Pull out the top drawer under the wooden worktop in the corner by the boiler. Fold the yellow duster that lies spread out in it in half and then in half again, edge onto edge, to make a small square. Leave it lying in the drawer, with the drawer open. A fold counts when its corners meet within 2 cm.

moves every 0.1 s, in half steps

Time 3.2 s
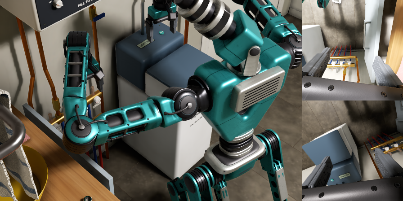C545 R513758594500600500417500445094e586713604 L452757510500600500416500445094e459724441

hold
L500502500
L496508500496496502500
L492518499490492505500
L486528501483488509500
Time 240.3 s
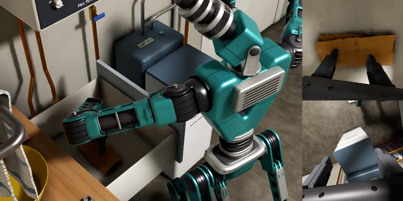C545 R568758603500600500417500445094e640718611 L454842526500600497544497410063e452747466

L491502511498536502500
L493502510496536500503
L491500509496534500500
L491502511496534500500
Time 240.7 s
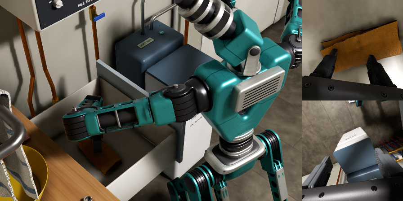C545 R568758603500600500417500445094e640718611 L452842528498600495517496402066e452747470

L493502512496536500500
L493502510496536502503
L491502509498534502500
L491502509498534500500
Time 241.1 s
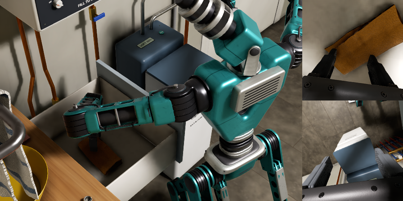C545 R568758603500600500417500445094e640718611 L450843530496600493493493401069e452748473

L491500511496536500500
L491500511496536500504
L491502511496534502500e499496518
L493502510496534502500e499494518
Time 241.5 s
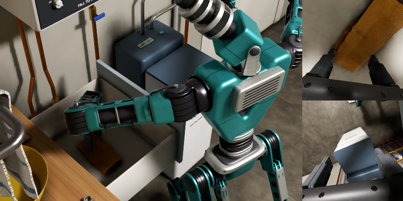C545 R568758603500600500417500445094e640718611 L448843533493599492463490408073e452748476

L493502512496536500500
L491502511496536500503
L491502509498534500500
L491502509498534500500
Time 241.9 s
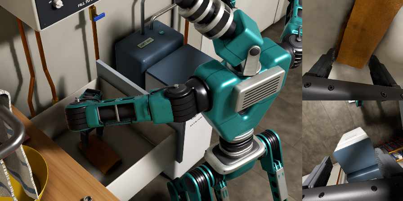C545 R568758603500600500417500445094e640718611 L446844536491599491439488422076e452748479

L491502511496534502500
L493500512496530502500
L496500506498522500500
L496500504500514500503
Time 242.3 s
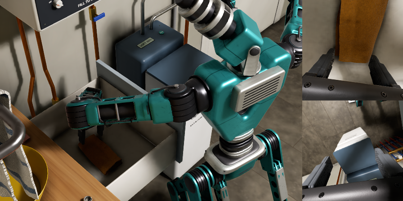C545 R568758603500600500417500445094e640718611 L445844538489599491424486436076e452748481

L498500502500506500500
hold
hold
L500500500500500500500
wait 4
L500506500
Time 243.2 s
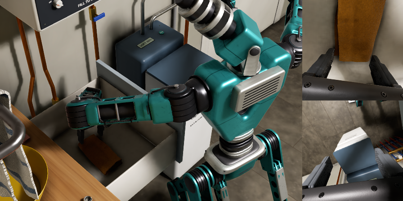C545 R568758603500600500417500445094e640718611 L444844538489599492421486440079e452748482

L498514500
L496518500
L496520500
L498518500
